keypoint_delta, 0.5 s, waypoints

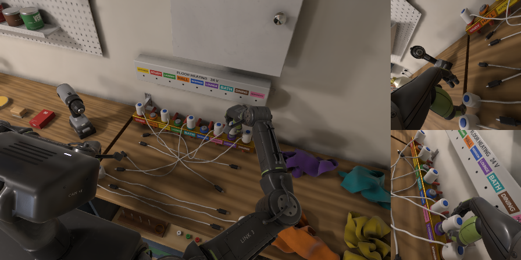R 163 725 723, 8 97 22, -43 -16 89, 28, tips 15 25 124, 24 68 125, 6 67 125, -10 43 56, -22 41 51. L -368 792 596, -19 98 9, 16 13 -98, 51, tips 15 -14 124, 24 -80 126, 6 -79 125, -10 -40 66, -22 -39 59. Base. Camera 875, 1 72 70, 100 -1 0

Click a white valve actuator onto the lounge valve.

R502516500494498513506502487t503530489i498484495m499486494r500499500l500500501 L501499499498500505501501496t500500500i500500500m500500500r500500500l500500500 B500500500
